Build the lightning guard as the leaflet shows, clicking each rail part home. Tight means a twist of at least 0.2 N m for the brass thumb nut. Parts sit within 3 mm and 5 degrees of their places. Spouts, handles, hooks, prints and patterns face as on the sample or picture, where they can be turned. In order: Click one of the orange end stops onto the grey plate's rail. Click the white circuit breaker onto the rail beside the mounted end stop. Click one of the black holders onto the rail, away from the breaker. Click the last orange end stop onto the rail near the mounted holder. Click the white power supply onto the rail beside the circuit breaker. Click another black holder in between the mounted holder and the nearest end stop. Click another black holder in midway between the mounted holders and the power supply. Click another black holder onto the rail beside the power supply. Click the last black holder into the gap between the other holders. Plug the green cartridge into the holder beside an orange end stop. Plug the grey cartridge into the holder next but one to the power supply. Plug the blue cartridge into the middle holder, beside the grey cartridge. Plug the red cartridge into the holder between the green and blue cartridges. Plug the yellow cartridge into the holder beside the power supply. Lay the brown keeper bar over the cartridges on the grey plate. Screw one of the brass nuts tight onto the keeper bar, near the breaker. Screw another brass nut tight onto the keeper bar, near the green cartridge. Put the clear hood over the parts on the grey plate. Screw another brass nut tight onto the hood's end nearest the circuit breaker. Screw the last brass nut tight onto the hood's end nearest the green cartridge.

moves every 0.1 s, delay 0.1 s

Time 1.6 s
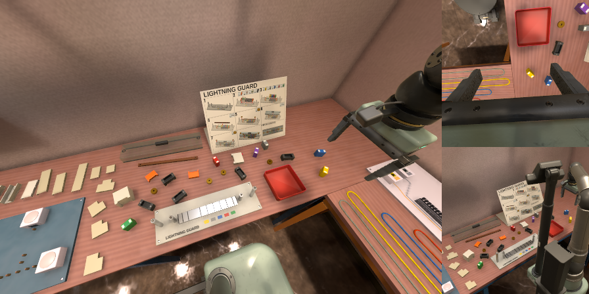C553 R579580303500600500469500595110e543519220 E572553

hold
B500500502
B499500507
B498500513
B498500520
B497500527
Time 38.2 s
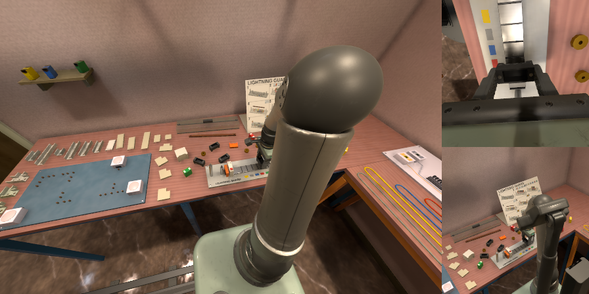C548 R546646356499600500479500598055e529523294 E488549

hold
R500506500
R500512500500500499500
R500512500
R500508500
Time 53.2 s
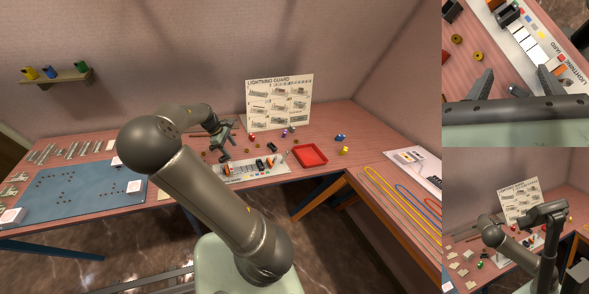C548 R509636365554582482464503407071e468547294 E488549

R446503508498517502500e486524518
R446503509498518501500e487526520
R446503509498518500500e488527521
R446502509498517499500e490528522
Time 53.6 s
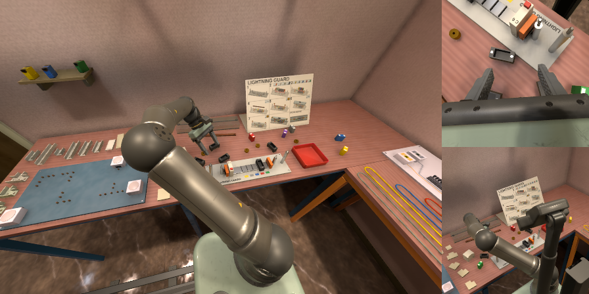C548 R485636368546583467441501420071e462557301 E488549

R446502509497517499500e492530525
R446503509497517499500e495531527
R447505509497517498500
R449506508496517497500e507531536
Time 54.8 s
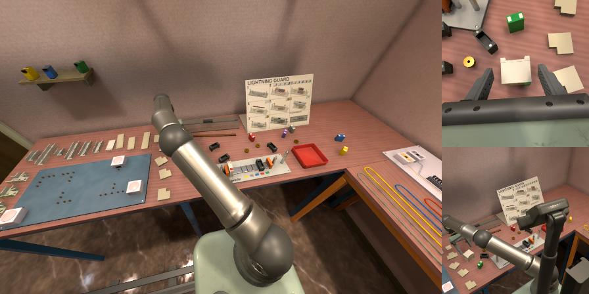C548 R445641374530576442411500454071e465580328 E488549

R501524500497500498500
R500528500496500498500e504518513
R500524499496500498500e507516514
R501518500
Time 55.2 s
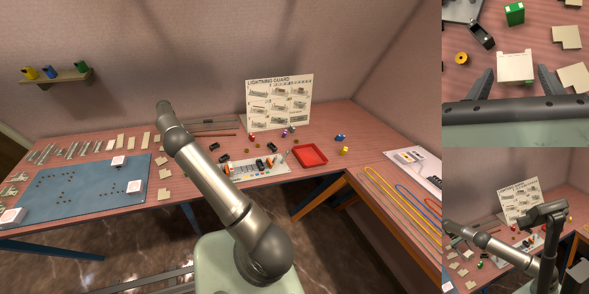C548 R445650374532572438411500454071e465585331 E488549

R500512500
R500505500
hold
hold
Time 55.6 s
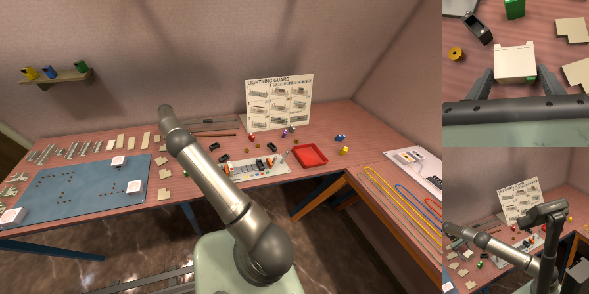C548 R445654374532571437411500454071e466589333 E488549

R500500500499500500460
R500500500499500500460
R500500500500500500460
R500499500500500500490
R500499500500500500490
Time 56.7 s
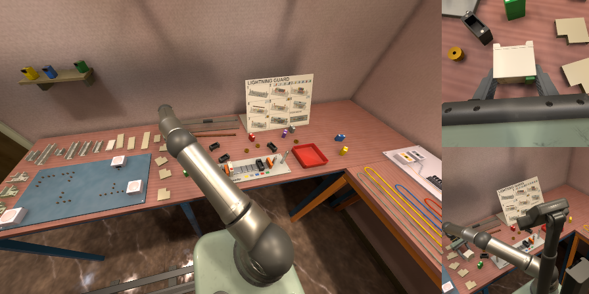C548 R445654374532571437411500454055e466589333 E488549

R499483500501498506500
R499475500502496511500
R499470500502494515500
R504471499502493517500
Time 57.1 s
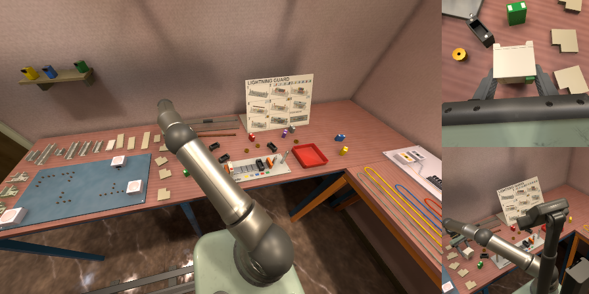C548 R445648374528574439413492451055e468582331 E488549

R509476497502493517500
R515481494503493517500
R521485492504493517500
R525489491504492516500
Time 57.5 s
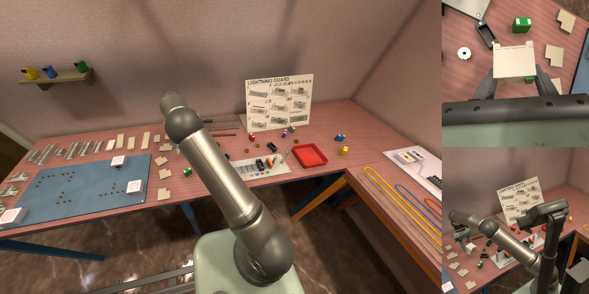C548 R449638373513582444423473442055e474564325 E488549

R527492490504492516500
R529494489505492516500
R531494489506492516500e527469482
R531494489506492516500e527473482
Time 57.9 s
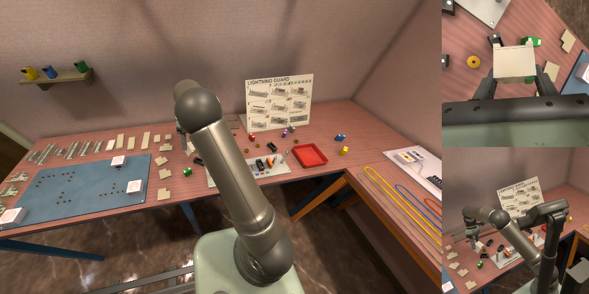C548 R462634368496588452442459430055e486547318 E488549

R531494490506492516500
R531494490506492515500
R530494489507492515500
R530493489508491515500
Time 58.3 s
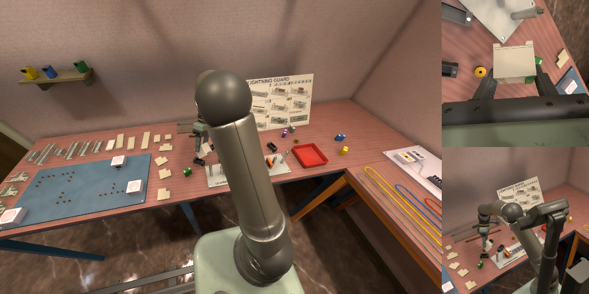C548 R476631363480589459462454419055e499536310 E488549

R531493489508491514500
R530494489508492514500
R530494489509492515500
R531493489509492514500
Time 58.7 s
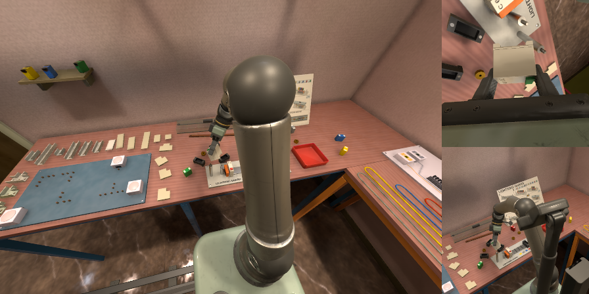C548 R489629358464587467483459410055e512528303 E488549

R531493489509492514500
R530494489510492514500
R530494489511492513500
R528496490511492513500
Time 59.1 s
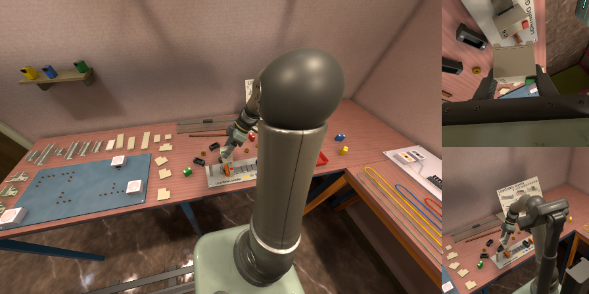C548 R503626353449582475502472404055e522524297 E488549

R526499491511493513500
R522504493511493512500
R517508494511493511500
R509511497509495509500
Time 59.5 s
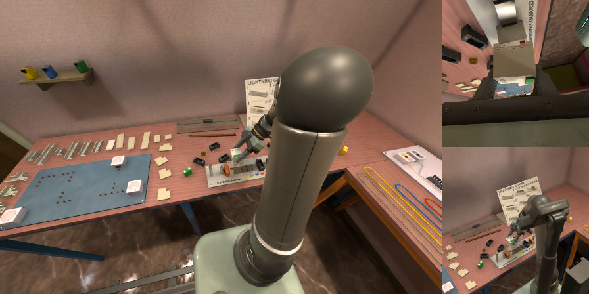C548 R513626350436575482517490402055e528523295 E488549

R504511499507497506500
R501507500
R500502500501500501500
hold
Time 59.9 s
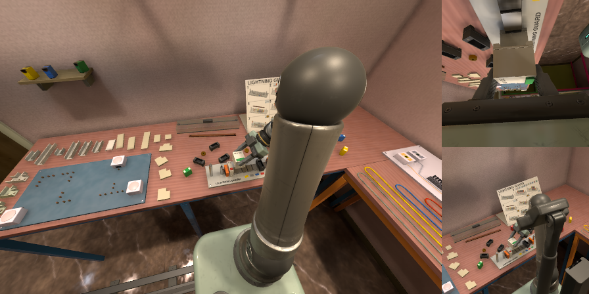C548 R515630349431571485521500402055e529525299 E488549

R500499500
hold
hold
R499511499500499500500
R498523499e495508520
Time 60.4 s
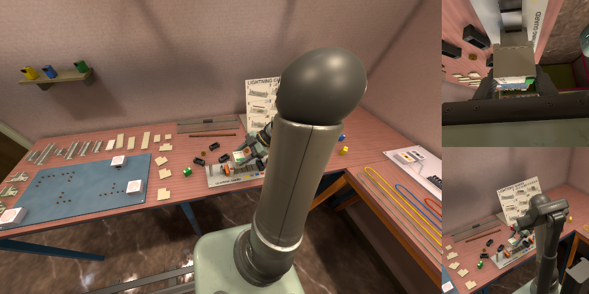C548 R515630349431571486521500402055e529525299 E488549

R499529500
R500529500
R501523500
R500515500
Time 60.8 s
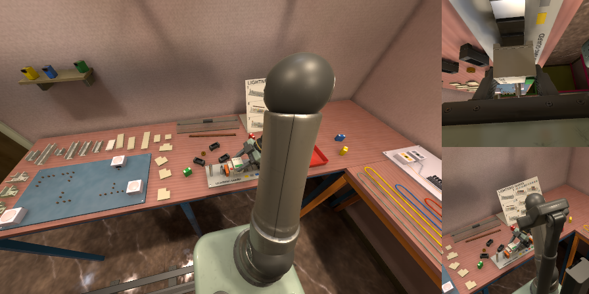C548 R515643349431571485522500402055e528529309 E488549

R499509500
R499508500
R497509499
R496512499
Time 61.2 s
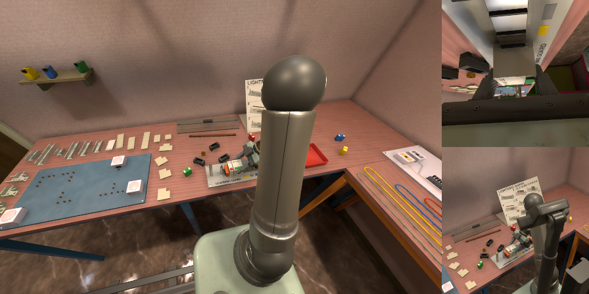C548 R515646349431571485521501402055e528531313 E488549

hold
hold
R497507500
R498503500
R499503500
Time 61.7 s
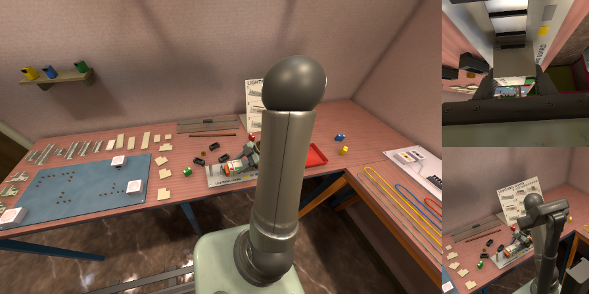C548 R515646349431571485521501402055e528531313 E488549

hold
hold
R499501500
R499499500
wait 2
R500499500499500500511
hold
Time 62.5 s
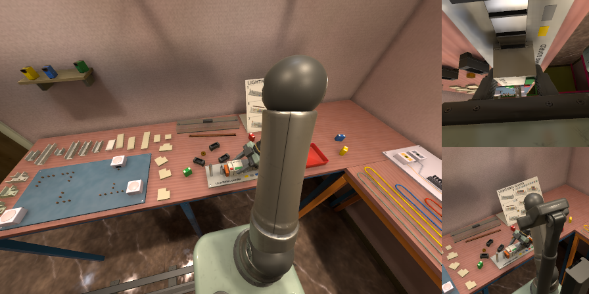C548 R515646349431571485521501402055e528531313 E488549

hold
R500500500
R500495500
R500486500
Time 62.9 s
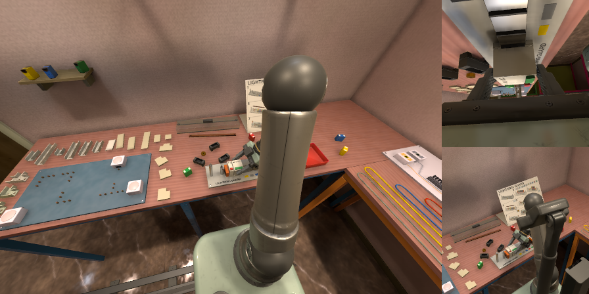C548 R515646349431571485521500402066e528531313 E488549

R504479503502499497500
R511475508504498493500
R521480515505497489500
R533491524506496486500
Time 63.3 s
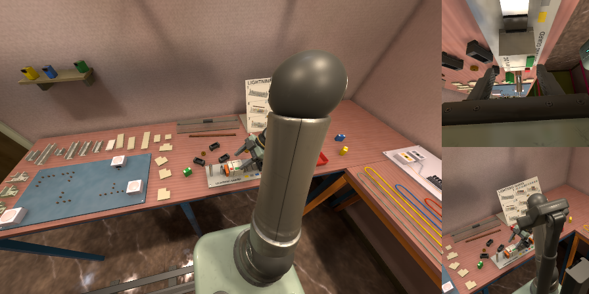C548 R518636352437576486524502403066e528527304 E488549

R542500531506495484504
R545503532506495484500e496506515
R545503532506495484500
R545503533506495484500
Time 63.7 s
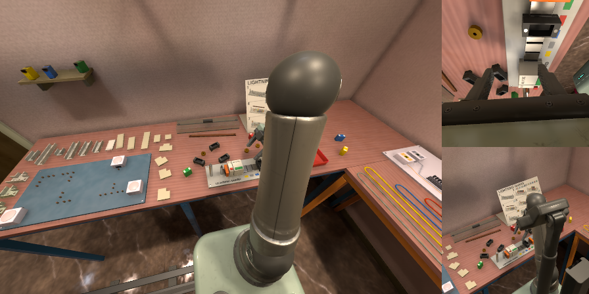C548 R536636365457590490531505405070e528528306 E488549

R545503533506495484500
R545503533506494483500
R544503532505494483500
R541505529504495484500e495513521
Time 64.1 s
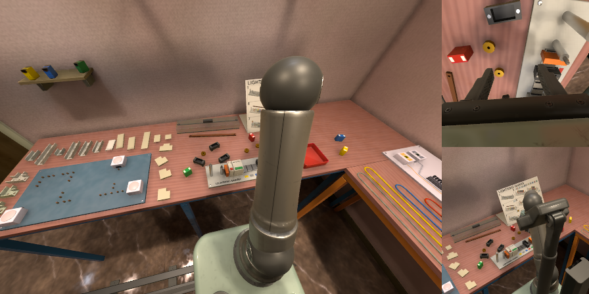C548 R554637378478597495539504408070e528532314 E488549

R532508523504496486500
R520511514503496490500
R510509507502498494500
R504505502501499497500
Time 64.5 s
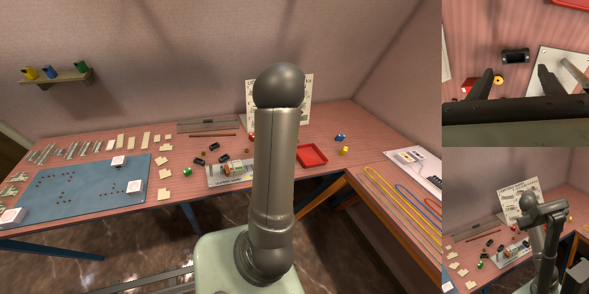C548 R567640387497600499546501411070e526537321 E488549

R500501500
hold
hold
R500512500
R500524499
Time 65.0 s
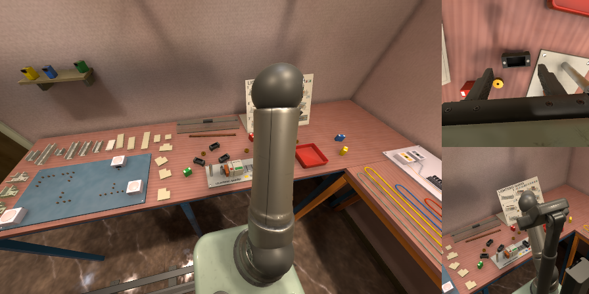C548 R568641388500600500547500412070e526537322 E488549

R500529499
R500526499
R500519500
R500511501
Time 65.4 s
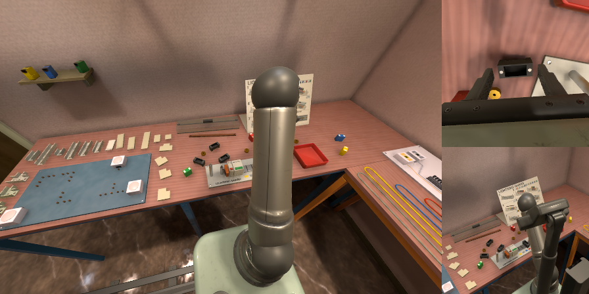C548 R568652388500600500547500412070e527541327 E488549

hold
R500501500
R500500500500500500460
R500500500500500500460
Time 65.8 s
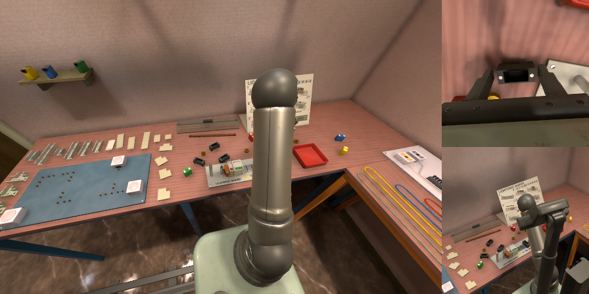C548 R568655388500600500547500412070e527542328 E488549

R500500500500500500460
R500500500500500500490
R500500500500500500490
R500500500500500500490
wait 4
R500490500500501500500e495498497
R500478499500502500500
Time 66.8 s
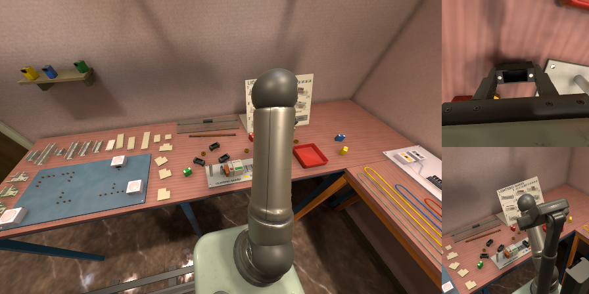C548 R568655388500600500547500412055e527542328 E488549

R498464496500504500500
R495456491500506500500
R487461477499507500500
R480472464499508500500
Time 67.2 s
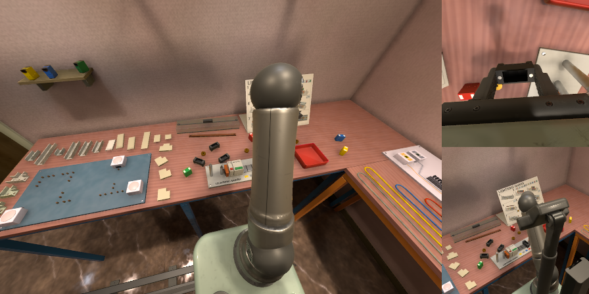C548 R567640386500600501541501409055e525536320 E488549

R477483456500508500500
R476492453500507500500
R477506456499507500500
R480518463499508500500
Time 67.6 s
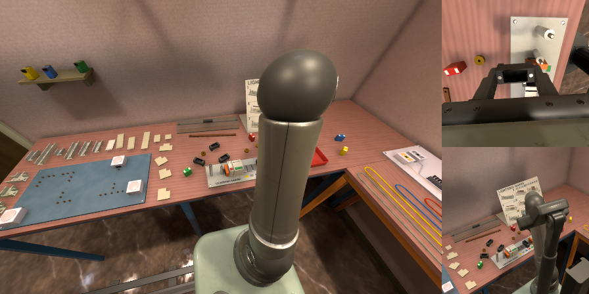C548 R558632368500600501531501405055e524525299 E488549

R488523478499506500500e496499495
R495521491500504500500
R499514499
hold
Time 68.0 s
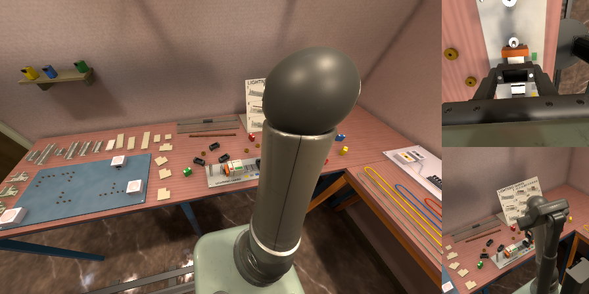C548 R552640357500600500522500402055e523523294 E488549

hold
hold
R499507499
R499515499
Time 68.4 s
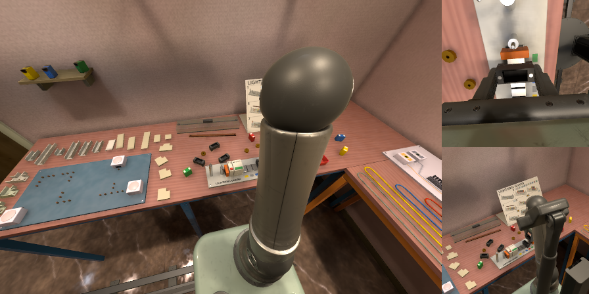C548 R552642357500600500521500402055e523524295 E488549

R500518500
R501516500
R500512500500500500500
R500509500
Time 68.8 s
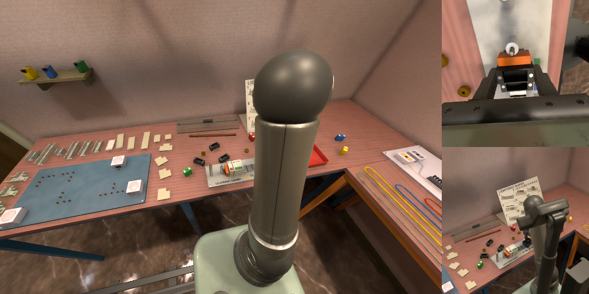C548 R552649357500600500521500402055e522526301 E488549

R500508500
R500510500
R500514500
R500517500
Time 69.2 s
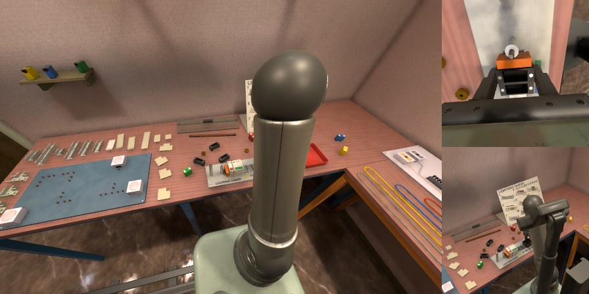C548 R552651358500600500521500402055e522527303 E488549

R500516500
R500513500
R499507500
R499500500
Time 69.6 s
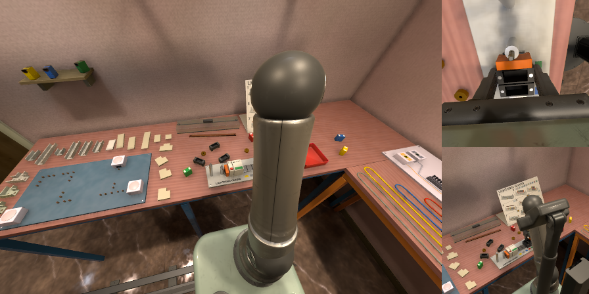C548 R553652358500600500521500402055e522527304 E488549

R500499500
hold
hold
R500499500499500500511
hold
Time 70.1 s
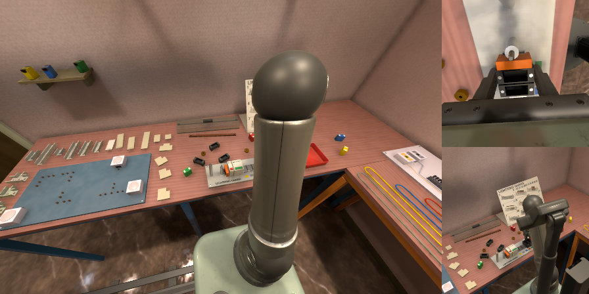C548 R552652357500600500521500402055e522527303 E488549

hold
hold
R500495500
R500486500
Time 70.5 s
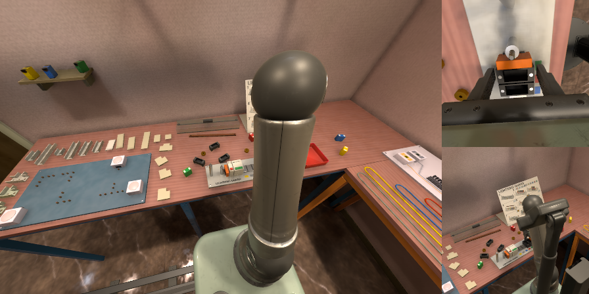C548 R552651357500600499521499402066e522527303 E488549

R498476501501504500500
R494469503500510500500e499492477
R486473507500515500500e495494482
R474484512500518500500
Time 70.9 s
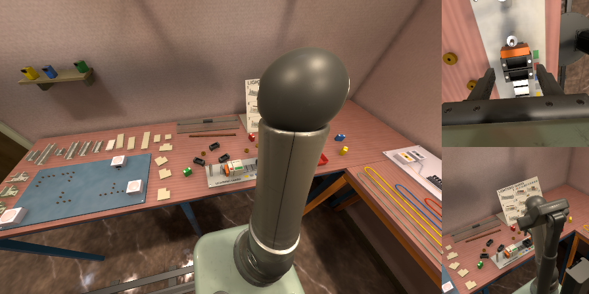C548 R550640358500600500511500401066e522524296 E488549

R466493516500519500505
R462498519500518500500
R459500520500518500500
R458500521500519500500
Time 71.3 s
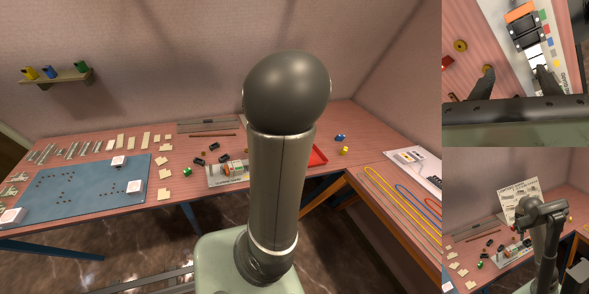C548 R535637365501600500483500401066e517524295 E488549

R458500521500519500500
R459501520500518500500e473510511
R459501520500518500500e472512511
R459500520500518501500e473513510
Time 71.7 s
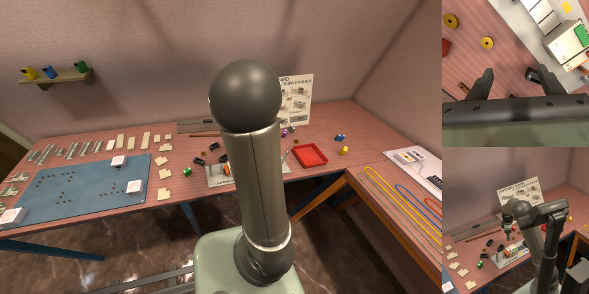C548 R517637374501600500456500410071e506528299 E488549

R460500520500518501500
R460501520501518500500
R461503519501518500500
R464504518500518500500
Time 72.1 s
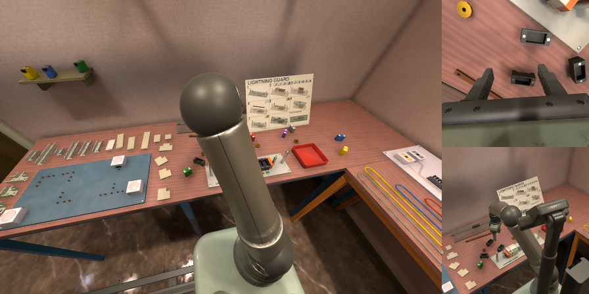C548 R501637382501600500436500423071e494534304 E488549

R472507514500515500500
R483510508500511501500
R493508503500507501500
hold
